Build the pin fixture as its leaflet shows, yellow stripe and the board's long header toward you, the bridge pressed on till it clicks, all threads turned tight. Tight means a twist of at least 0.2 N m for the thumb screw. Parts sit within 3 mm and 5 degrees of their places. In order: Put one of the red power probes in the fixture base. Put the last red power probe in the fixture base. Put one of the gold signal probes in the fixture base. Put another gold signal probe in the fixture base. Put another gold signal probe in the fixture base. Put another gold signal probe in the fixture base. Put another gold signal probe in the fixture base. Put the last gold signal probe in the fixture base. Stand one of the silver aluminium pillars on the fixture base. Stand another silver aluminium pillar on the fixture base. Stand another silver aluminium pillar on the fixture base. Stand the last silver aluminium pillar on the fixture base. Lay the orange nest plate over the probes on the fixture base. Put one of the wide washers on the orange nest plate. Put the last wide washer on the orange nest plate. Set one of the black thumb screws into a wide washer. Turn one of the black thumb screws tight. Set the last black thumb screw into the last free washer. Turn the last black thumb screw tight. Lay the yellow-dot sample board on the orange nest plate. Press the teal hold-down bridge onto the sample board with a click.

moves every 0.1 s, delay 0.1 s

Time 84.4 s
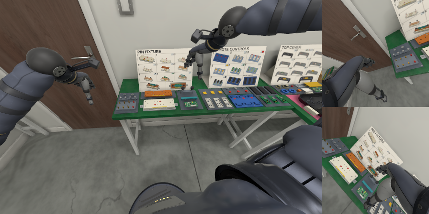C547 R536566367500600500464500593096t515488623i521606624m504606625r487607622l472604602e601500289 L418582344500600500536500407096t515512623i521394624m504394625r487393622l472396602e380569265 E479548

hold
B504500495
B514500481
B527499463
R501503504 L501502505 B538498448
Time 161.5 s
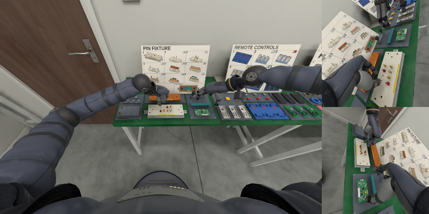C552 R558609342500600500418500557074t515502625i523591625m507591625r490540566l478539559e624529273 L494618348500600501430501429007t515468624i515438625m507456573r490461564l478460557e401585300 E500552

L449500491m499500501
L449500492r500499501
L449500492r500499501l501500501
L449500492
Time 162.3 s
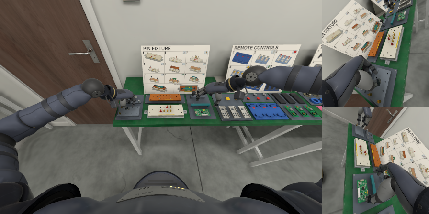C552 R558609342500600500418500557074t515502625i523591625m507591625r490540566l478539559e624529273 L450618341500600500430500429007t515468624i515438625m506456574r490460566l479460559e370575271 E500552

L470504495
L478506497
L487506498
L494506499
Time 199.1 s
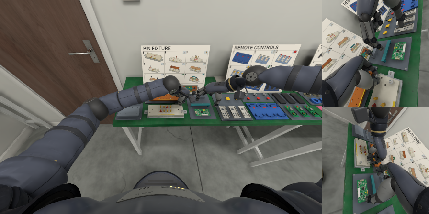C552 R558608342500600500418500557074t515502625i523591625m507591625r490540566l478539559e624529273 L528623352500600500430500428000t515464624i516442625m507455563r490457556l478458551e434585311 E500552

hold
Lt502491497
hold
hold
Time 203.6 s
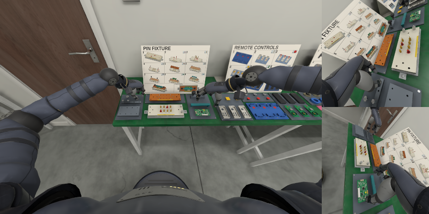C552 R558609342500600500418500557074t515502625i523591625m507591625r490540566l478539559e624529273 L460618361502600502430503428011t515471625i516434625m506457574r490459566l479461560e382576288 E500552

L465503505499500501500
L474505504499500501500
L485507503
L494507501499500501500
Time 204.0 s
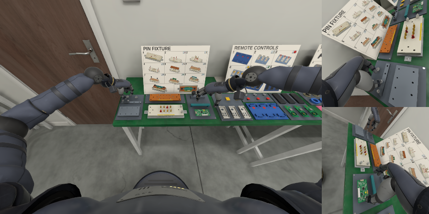C552 R558609342500600500418500557074t515502625i523591625m507591625r490540566l478539559e624529273 L446619363501600501430501428011t515471625i516434625m506457574r490459566l479461560e379575284 E500552

L498505500
L500503500
L500502500
hold
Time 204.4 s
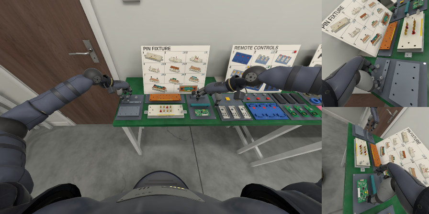C552 R558609342500600500418500557074t515502625i523591625m507591625r490540566l478539559e624529273 L445621363500600500430500429011t515471625i516434625m506457574r490459566l479461560e379576284 E500552

hold
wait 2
L500504501
L500509502
L500514501
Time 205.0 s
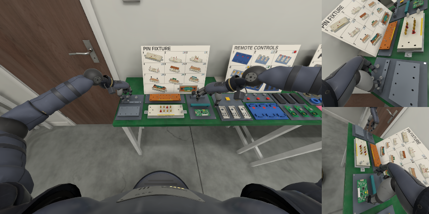C552 R558609342500600500418500557074t515502625i523591625m507591625r490540566l478539559e624529273 L445623364500600500430500429011t515471625i516434625m506457574r490459566l479461560e379577284 E500552

L500516500
L500515500
L500511500
L500506500
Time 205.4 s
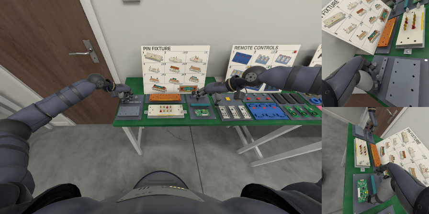C552 R558609342500600500418500557074t515502625i523591625m507591625r490540566l478539559e624529273 L445629364500600500430500429011t515471625i516434625m506457574r490459566l479461560e380579284 E500552

hold
hold
Lt500495500i500503500
Li500504500
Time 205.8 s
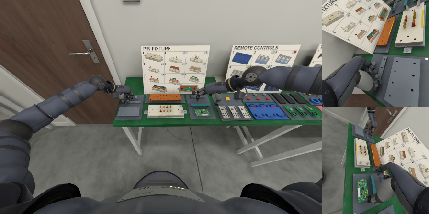C552 R558609342500600500418500557074t515502625i523591625m507591625r490540566l478539559e624529273 L445630364500600500430500429010t515470625i516435625m506457574r490459566l479461560e380579284 E500552

Lt500495500
Lt500495500i500504500
Lt500495500i500504500
Lt500495500i500504500
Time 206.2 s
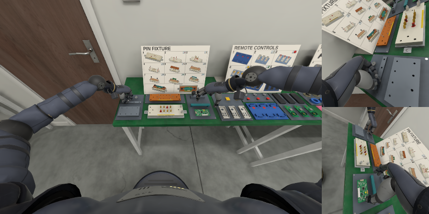C552 R558609342500600500418500557074t515502625i523591625m507591625r490540566l478539559e624529273 L445630364500600500430500429002t515464625i516439625m506457574r490459566l479461560e380579284 E500552

Lt500499500i500501500
Lt500495498i500505498r500500499l500500499
Lt501490496i502509497m500500497r500500497l501500497
Lt501489496i502509497
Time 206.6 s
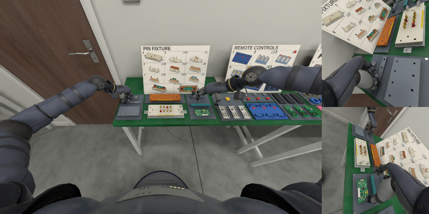C552 R558609342500600500418500557074t515502625i523591625m507591625r490540566l478539559e624529273 L445630364500600500430500429000t515463624i516441625m506457573r491459565l479461559e380579284 E500552

Li502509497m500500497r499500497l501499497
Lm500500497r499500497l501500498
Lm500500497l500500498
Lm500500497r500500497l500500498
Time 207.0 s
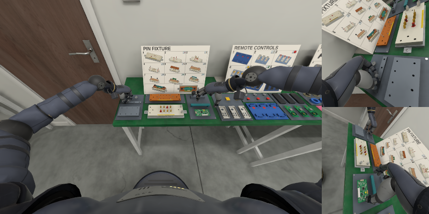C552 R558609342500600500418500557074t515502625i523591625m507591625r490540566l478539559e624529273 L445630364500600500430500429000t515463624i517441625m506456569r490460561l479460555e380579284 E500552

hold
L500499500m500500497r500499497l500499498
L500495500
L500489500
L500480500m500499497r500499498l500499498
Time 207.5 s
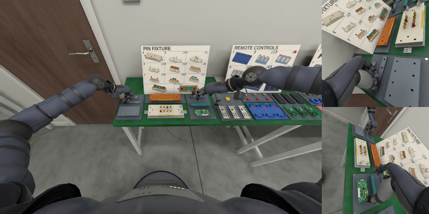C552 R558609342500600500418500557074t515502625i523591625m507591625r490540566l478539559e624529273 L445629364500600500430500429000t515463624i517441625m506456565r490459558l478459553e380579284 E500552

L501474499
L506473496
L513476491r500499499e499489504
L524484485
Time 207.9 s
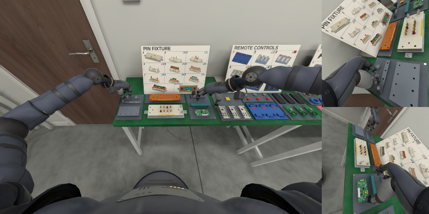C552 R558609342500600500418500557074t515502625i523591625m507591625r490540566l478539559e624529273 L447618363500600500430500429000t515463624i517441625m507455563r490458557l478458551e379575285 E500552

L533493479
L540499475
L543500473
L544500472
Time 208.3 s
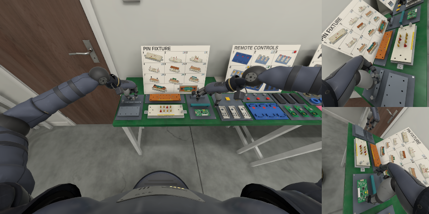C552 R558609342500600500418500557074t515502625i523591625m507591625r490540566l478539559e624529273 L462615353500600500430500428000t515462624i517441625m507455563r490457556l478458551e382576288 E500552

L541501473
L535503477
L527506482
L517513489
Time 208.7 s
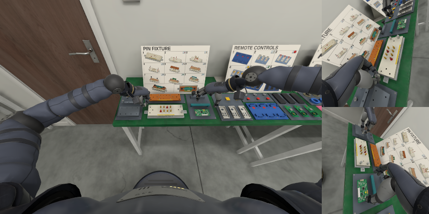C552 R558609342500600500418500557074t515502625i523591625m507591625r490540566l478539559e624529273 L479617342500600500430500428000t515462624i517441625m507455563r490457556l478458551e389580293 E500552

L508518495
L502516498t502491497
L500510500e499502499
L500506500e499499500
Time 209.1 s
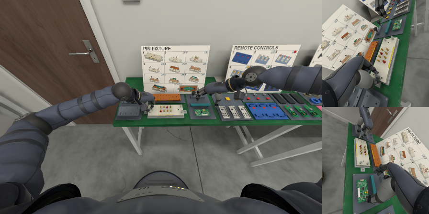C552 R558609342500600500418500557074t515502625i523591625m507591625r490540566l478539559e624529273 L481623340500600500430500429000t516463624i517441625m507455563r490457556l478458551e390583293 E500552

L500503500
hold
hold
hold
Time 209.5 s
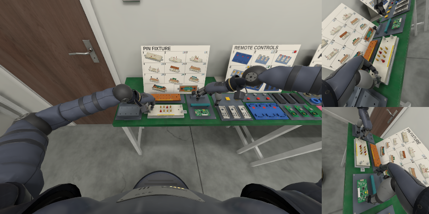C552 R558609342500600500418500557074t515502625i523591625m507591625r490540566l478539559e624529273 L481624340500600500430500429000t516463624i517441625m507455563r490457556l478458551e390583293 E500552

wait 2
L499501499504500498500
L498502498507500496500
L498503498505500497500
L499502500
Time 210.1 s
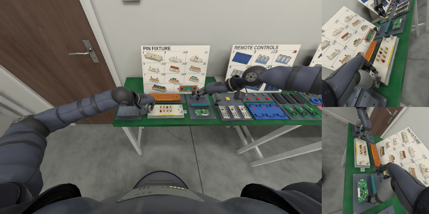C552 R558609342500600500418500557074t515502625i523591625m507591625r490540566l478539559e624529273 L481624340503600506430506429000t516463624i517441625m507455563r490457556l478458551e388584290 E500552

L500503501
L500504501
L500504500
L500503499
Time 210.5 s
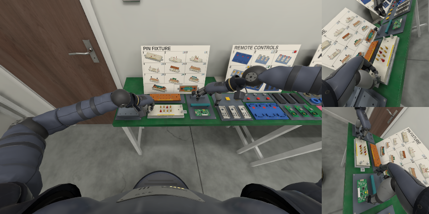C552 R558609342500600500418500557074t515502625i523591625m507591625r490540566l478539559e624529273 L481626340503600506430507429000t516463624i517441625m507455563r490457556l478458551e388585289 E500552

L500502499
hold
hold
hold
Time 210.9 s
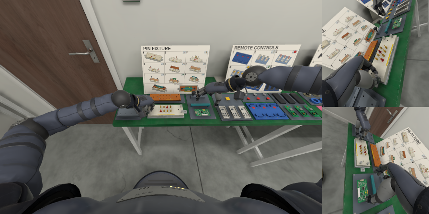C552 R558609342500600500418500557074t515502625i523591625m507591625r490540566l478539559e624529273 L481627340503600507430507429000t516463624i517441625m507455563r490457556l478458551e388585289 E500552

L500501500
L500503500
hold
Lt501493498i500507498
Lt500498499i500502499
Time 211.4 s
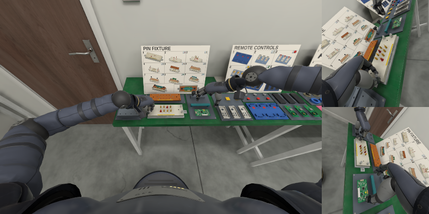C552 R558609342500600500418500557074t515502625i523591625m507591625r490540566l478539559e624529273 L481627340503600507430507429000t516463624i516441625m507455563r490457556l478458551e388586289 E500552

Lt500501500i500499500
Lt500502500i500498500
Lt500503500i500497500
Lt500504500i500497500
Lt500504500
Lt500504500i501500500
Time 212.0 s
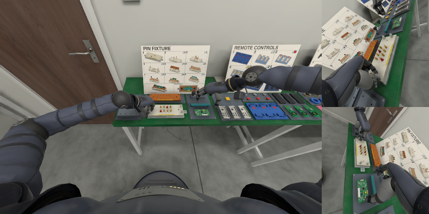C552 R558609342500600500418500557074t515502625i523591625m507591625r490540566l478539559e624529273 L481627340503600507430507429006t516466624i516436625m506455563r490457556l478458551e388586289 E500552

L500499500i500501500
L500496500
L500491500t500503501i499500500m500501503r500501502l500501501
L498484501t500502500i499499500m500501506r500503503l501503503
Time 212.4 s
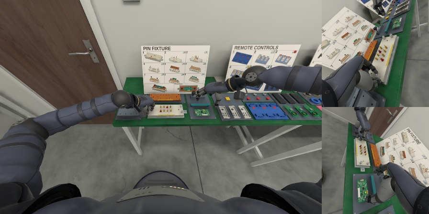C552 R558609342500600500418500557074t515502625i523591625m507591625r490540566l478539559e624529273 L481626340503600506430507429008t516469624i516437625m507456563r490458556l478459551e388585289 E500552

L496478502t500501500m500501505r500502506l501502505
L488481506r500501504l500501503
L479488511499500501500t500501500i500499500m500501504r500500503l500500502
L469494516r500500502l500499503
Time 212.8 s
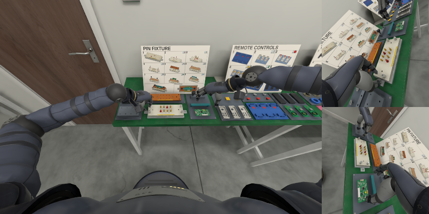C552 R558609342500600500418500557074t515502625i523591625m507591625r490540566l478539559e624529273 L476618343503600506430506429010t515471624i516436625m507457569r490460562l478461555e385580289 E500552

L462498520498500500500m500501503r500500502
L458500522498500500500m500500502r500500502
L456500523499500501500r500500502l500500501
L456500523499499501500m500499502r500500502
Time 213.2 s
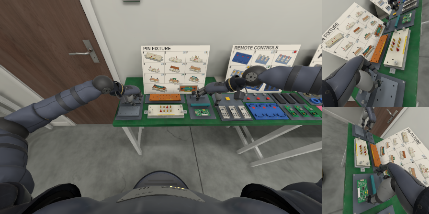C552 R558609342500600500418500557074t515502625i523591625m507591625r490540566l478539559e624529273 L459618352502600504430504429010t515471624i516435625m507458572r490460564l478460558e378576283 E500552

L457500522
L462500520499500501500l501501501
L467501517498500501500
L475503512e498496499
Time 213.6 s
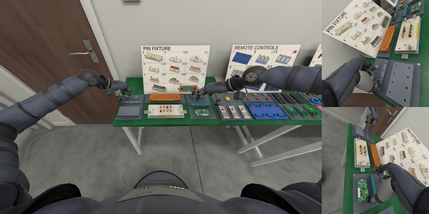C552 R558609342500600500418500557074t515502625i523591625m507591625r490540566l478539559e624529273 L442618361501600502430502428011t515471624i516435625m507457574r490460566l479461559e375573281 E500552

L483506509499500501500e499497500
L491507505
L496506502499500501500m500499501
L499504500
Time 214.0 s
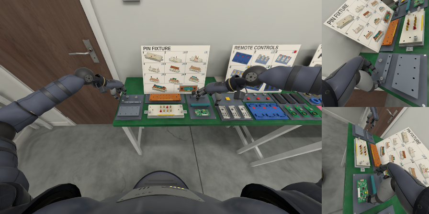C552 R558609342500600500418500557074t515502625i523591625m507591625r490540566l478539559e624529273 L437620363500600500430500428011t515471624i516435625m507457574r490460566l479461559e375573281 E500552

L500503500
hold
hold
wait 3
L500504501
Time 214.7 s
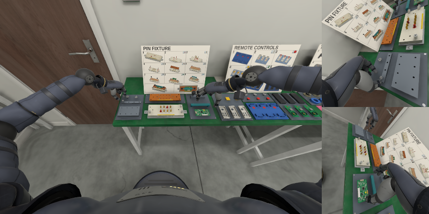C552 R558609342500600500418500557074t515502625i523591625m507591625r490540566l478539559e624529273 L437621363500600500430500428011t515471624i516435625m507456575r490460566l479461559e375573281 E500552

L500509502
L500514501
L500516500
L500515500
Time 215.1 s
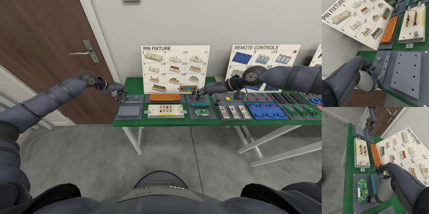C552 R558609342500600500418500557074t515502625i523591625m507591625r490540566l478539559e624529273 L437627364500600500430500428011t515471624i516435625m507456575r490460566l479461559e376575281 E500552

L500512500
L500507500
hold
hold
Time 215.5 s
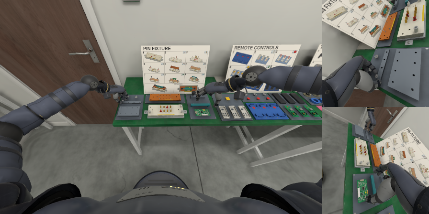C552 R558609342500600500418500557074t515502625i523591625m507591625r490540566l478539559e624529273 L437630364500600500430500428011t515471624i516435625m507456575r490460566l479461559e377577281 E500552

Lt500497500i500504500
Lt500496500i500505500
Li500505500
Lt499497500i500505500
Lt499497500i500505500
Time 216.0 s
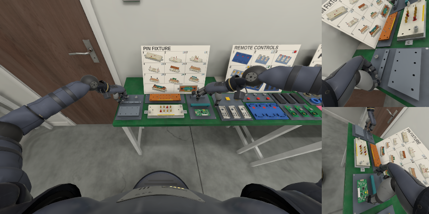C552 R558609342500600500418500557074t515502625i523591625m507591625r490540566l478539559e624529273 L437630364500600500430500428004t515467624i516441626m507456575r490460566l479461559e377577281 E500552

Lt500497500i501505500
Lt500501500i500501500
Lt501496499i501505498m500500499
Lt501492497i502509496m500500497r500500497l500500498
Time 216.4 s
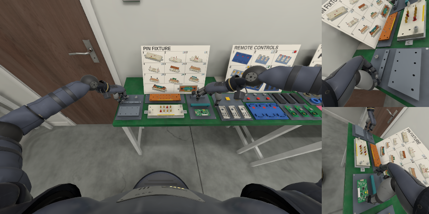C552 R558609342500600500418500557074t515502625i523591625m507591625r490540566l478539559e624529273 L437630364500600500430500428003t515467624i516443626m507456574r490460566l479461559e376577281 E500552

Lt501490497i502510496l501500497
Lt501490497i501509497m500500497r500500497
Lm500500497r500500497l501499497
Lm500500497r500500497
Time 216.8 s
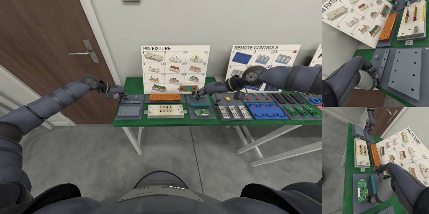C552 R558609342500600500418500557074t515502625i523591625m507591625r490540566l478539559e624529273 L437630364500600500430500428001t515466624i516444625m507456571r490460562l479461556e377577281 E500552

Lm500500497r500500497l500500498
Lm500500497r500500497l500500498
L500499500
L500495500m500500497r500499498l500499498
